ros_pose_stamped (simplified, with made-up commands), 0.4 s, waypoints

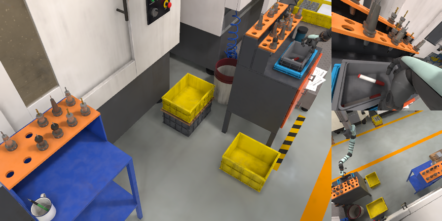R 657 -236 147, 5 7 -100, 96 -29 3, 27, tips 15 17 108, 23 75 109, 5 44 70, -11 40 64, -27 38 57. Base. Camera -181 1348 1241, 58 -34 -74, -52 -86 -1
pose: {position: {x: 0.6566, y: -0.2362, z: 0.1465}, orientation: {x: -0.802, y: -0.595, z: -0.044, w: 0.013}}
gripper: {position: 0.0272}
thumb: {thumb_x: 0.0154, thumb_y: 0.0174, thumb_z: 0.1081}
index: {index_x: 0.0235, index_y: 0.0748, index_z: 0.1091}
middle: {middle_x: 0.0050, middle_y: 0.0444, middle_z: 0.0702}
ring: {ring_x: -0.0113, ring_y: 0.0397, ring_z: 0.0635}
little: {little_x: -0.0271, little_y: 0.0378, little_z: 0.0575}
base: {forward: 0.0000, left: 0.0000, turn_left: 0.000}

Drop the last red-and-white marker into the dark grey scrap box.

pose: {position: {x: 0.6408, y: -0.2430, z: 0.1685}, orientation: {x: -0.801, y: -0.597, z: -0.045, w: 0.017}}
gripper: {position: 0.0284}
thumb: {thumb_x: 0.0154, thumb_y: 0.0163, thumb_z: 0.1079}
index: {index_x: 0.0235, index_y: 0.0758, index_z: 0.1091}
middle: {middle_x: 0.0050, middle_y: 0.0443, middle_z: 0.0727}
ring: {ring_x: -0.0114, ring_y: 0.0400, ring_z: 0.0659}
little: {little_x: -0.0272, little_y: 0.0380, little_z: 0.0590}
base: {forward: 0.0002, left: 0.0001, turn_left: 0.000}
